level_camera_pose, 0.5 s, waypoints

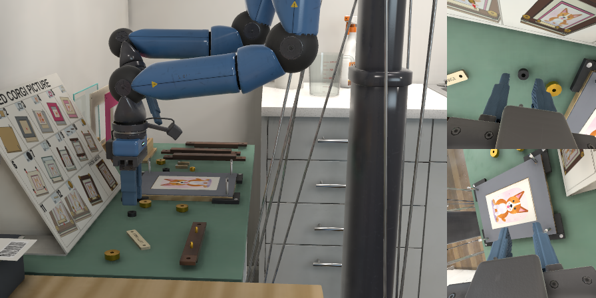R -178 277 1437, 32 81 -48, -90 42 10, 33. L -183 375 1167, 0 100 0, 7 0 100, 34. Base. Camera 418, 0 23 97, 100 0 0
R456569609532581452410542510033 L454594542500600500507500600034 B500500500

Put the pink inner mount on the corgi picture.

R435549651498596473401501511025
